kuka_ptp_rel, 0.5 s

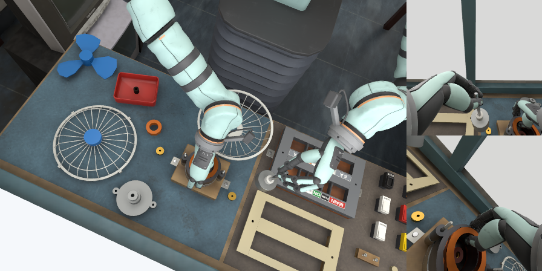R joints 83 23 -104 79 57 -67 123, 547 -17 76, 5 0 -100, 100 -4 5, 9, tips 12 28 104, 20 49 105, 4 50 105. L joints 24 31 -17 120 49 -83 101, 509 134 237, 25 -65 -72, -93 -36 -1, 0, tips 13 -34 104, 20 -44 105, 5 -48 105. Torso joints 298. Base. Camera 714 -15 756, -38 -5 -93, -38 92 11

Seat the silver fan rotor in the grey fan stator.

R: PTP_REL {A1 -0.11, A2 -0.18, A3 -0.21, A4 -0.19, A5 -0.23, A6 0.15, A7 0.20}
R: GRIP(0.0)
R: SET_thumb({thumb_x -6.6, thumb_y -28.4, thumb_z 22.8})
R: SET_index({index_x 3.1, index_y 16.9, index_z 9.8})
R: SET_middle({middle_x 0.0, middle_y 15.1, middle_z 10.4})
L: PTP_REL {A1 0.12, A2 0.03, A3 0.06, A4 0.12, A5 0.14, A6 -0.23, A7 0.14}
SET_torso({t1 -1.0})
